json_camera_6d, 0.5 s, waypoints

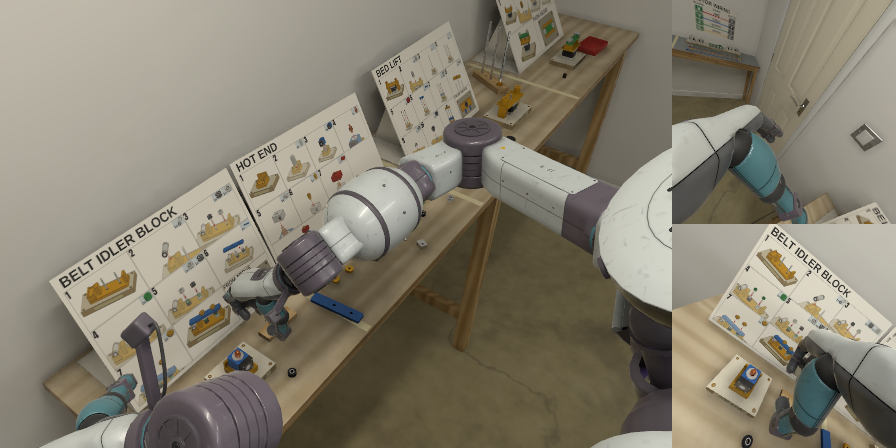R -146 195 1168, 2 73 68, -82 -38 43, 27, tips 24 25 133, 25 91 135, 9 54 93. L -287 221 650, -42 2 91, 75 -56 36, 119, tips 21 14 152, 30 -130 154, 6 -130 154. Base. Camera 1017, 0 -76 -65
{"right": {"position": [-0.146, 0.195, 1.168], "rotation": [-0.569, 0.565, -0.597, -0.822, -0.376, 0.428], "gripper": 0.027, "thumb": [0.024, 0.025, 0.133], "index": [0.025, 0.091, 0.135], "middle": [0.009, 0.054, 0.093]}, "left": {"position": [-0.287, 0.221, 0.650], "rotation": [-0.519, -0.827, -0.218, 0.745, -0.562, 0.359], "gripper": 0.119, "thumb": [0.021, 0.014, 0.152], "index": [0.030, -0.130, 0.154], "middle": [0.006, -0.130, 0.154]}, "base": [0.000, 0.000, 0.000]}

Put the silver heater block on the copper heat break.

{"right": {"position": [-0.057, 0.141, 1.232], "rotation": [0.016, 0.724, -0.689, -1.000, 0.009, -0.013], "gripper": 0.027, "thumb": [0.024, 0.025, 0.134], "index": [0.025, 0.091, 0.135], "middle": [0.009, 0.054, 0.093]}, "left": {"position": [-0.288, 0.221, 0.651], "rotation": [-0.520, -0.826, -0.217, 0.744, -0.563, 0.360], "gripper": 0.119, "thumb": [0.021, 0.013, 0.152], "index": [0.030, -0.130, 0.154], "middle": [0.006, -0.130, 0.154]}, "base": [0.000, 0.000, 0.000]}
